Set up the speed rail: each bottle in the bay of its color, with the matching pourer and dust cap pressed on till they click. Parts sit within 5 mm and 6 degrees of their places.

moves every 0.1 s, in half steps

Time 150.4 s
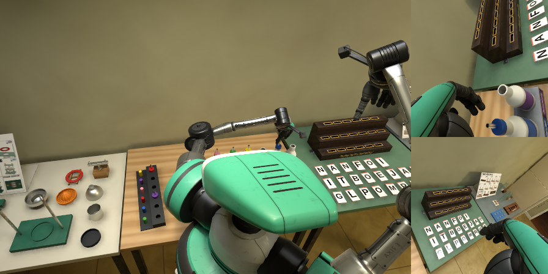C541 R617610409500600499577501564096t515488623i521606624m504606625r487607622l472604602e611612326 L587703481486598512429499430045t515483625i523423625m506424625r490459566l478461560e494671450

L495498503478510477500
L495498503482508480500
L498500502487506485500
L498500500491504492500
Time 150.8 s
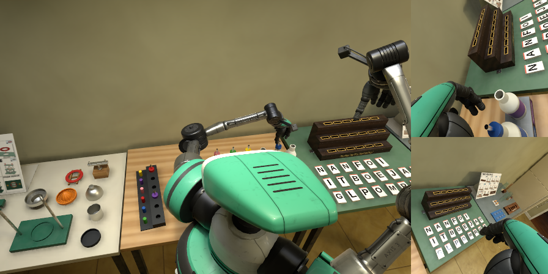C541 R617610409500600499577501564096t515488623i521606624m504606625r487607622l472604602e611612326 L587703481500600501425500434045t515483625i523423625m506424625r490459566l478461560e487674450

L500500498496502497500
hold
hold
L497512504
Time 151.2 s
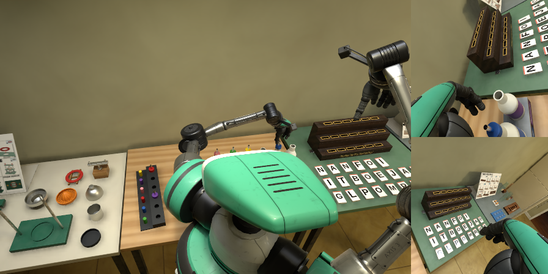C541 R617610409500600499577501564096t515488623i521606624m504606625r487607622l472604602e611612326 L587703481500600500425500434045t515483625i523423625m506424625r490459566l478461560e486674450

L495526507t500497500i500503500m500503500
L495540505t500494500i500505500m500505500
L498546502i500505500
L500540500t500495500i500505500m500505500e494506499
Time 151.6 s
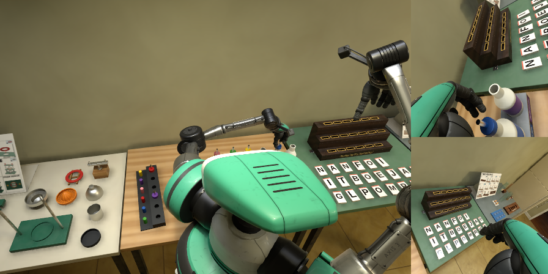C541 R617610409500600499577501564096t515488623i521606624m504606625r487607622l472604602e611612326 L586712482500600500425500434035t515478625i523428625m506428625r490459566l478461560e485676449

L500526500t500496500i500505500m500505500
L500510500t500496500i500505500m500505500
Lt500495500i500505500m500505500
Lt500495500i500505500m500505500
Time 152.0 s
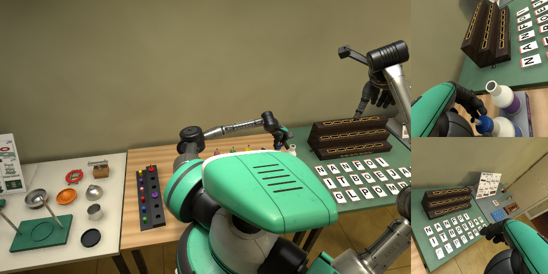C541 R617610409500600499577501564096t515488623i521606624m504606625r487607622l472604602e611612326 L586714482500600500425500434025t515474625i523434626m506434625r490459566l478461560e484677449

Lt500495500i500505500m500505500
Lt500495498i500503499m500502499l501500499
Lt501485495i499506497m500505497r500500497l501499498
Lt502475491i498510496m500509495l501500497
Lt502474491i498512496m500511495r500500497l501500497
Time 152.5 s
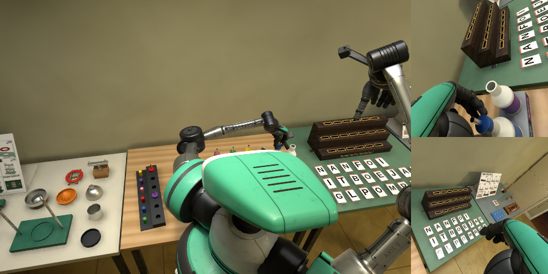C541 R617610409500600499577501564096t515488623i521606624m504606625r487607622l472604602e611612326 L586714482500600500425500434021t515471624i524435625m506435625r490459564l479461558e484677449

Lt502476492r500500497l501500497
Lr500500497
L500500500r500500497l500500498
L500504500r500500497l500500498
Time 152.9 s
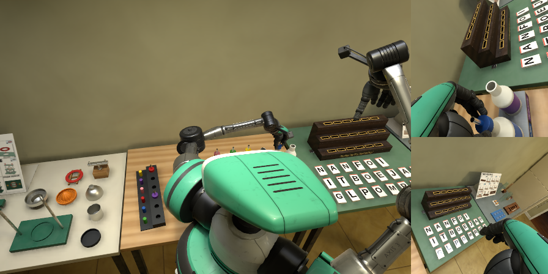C541 R617610409500600499577501564096t515488623i521606624m504606625r487607622l472604602e611612326 L586714482500600500425500434020t515471624i524435625m507436625r490460561l479461555e484677449

L500510500
L500512500r500499497l500499498
L500516500
L500518500
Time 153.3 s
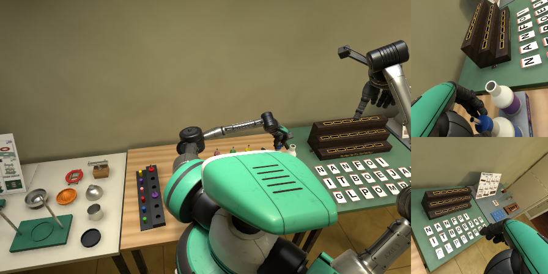C541 R617610408500600499577500564096t515488623i521606624m504606625r487607622l472604602e611612326 L586715482501600501425501434020t515471624i524436625m507436624r490459558l479460553e484677449

L500518500t503476491m499511496r500499498l500499499
L498518500
hold
Lr500499499l500499499
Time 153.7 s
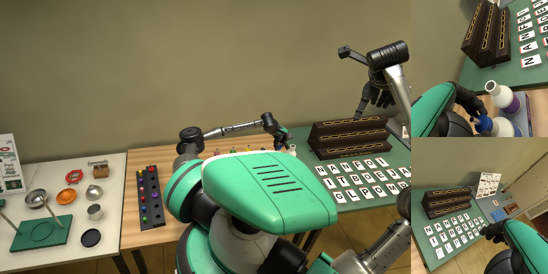C541 R617610408500600499577500564096t515488623i521606624m504606625r487607622l472604602e611612326 L586715482501600501425502434020t515471624i524436625m506436624r490458556l478458551e484677449

hold
L500516500t503482494i499509497m500508497
L500508500500500502500t501494498i500503499m500503499l500500501
L500498500500500500500t500501500i500499500m500499500r500501500l500501501
L500496500t500501500i500498500
L500494500t500501500i500498500m500498500
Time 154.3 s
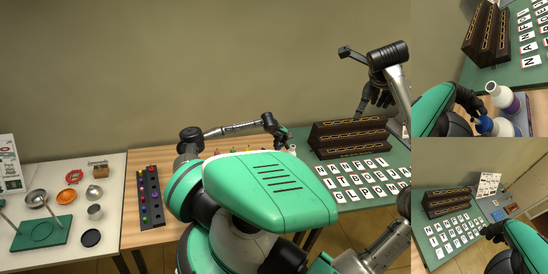C541 R617610409500600499577501564096t515488623i521606624m504606625r487607622l472604602e611612326 L586715482501600501425501434023t515473624i524435625m506435625r490458556l478459551e484677449

L498482500t500501500i500498500m500498500
L498466498t500506500i500495500m500494500r500500502l501500501
L500438498t500509500i500491500m500491500r500501504l501501504
L500414500m500492501r499499505l501501503
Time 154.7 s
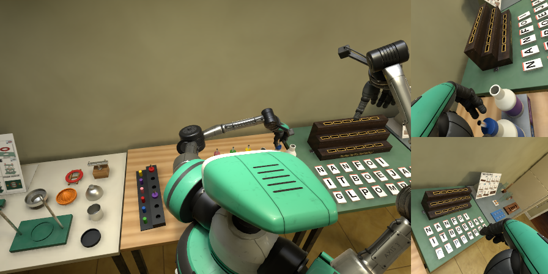C541 R617610409500600499577500564096t515488623i521606624m504606625r487607622l472604602e611612326 L586708482501600501425502434034t515478624i524429625m506428625r490459558l478459553e485675450

L500400500t500505501r500501506l501502503
L500404498l501502503
L500424500r500502503
L500450500r500500502l500500502e508476502
